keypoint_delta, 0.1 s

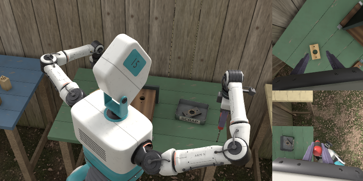R 388 1126 989, 1 100 0, -30 0 -95, 29. L -212 1377 1535, 1 100 0, 63 -1 -77, 76. Base. Camera 1489, 0 69 73, 100 0 0

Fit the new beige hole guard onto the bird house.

R500500500491499472508499528 L485541505499501500497500499 B500500500
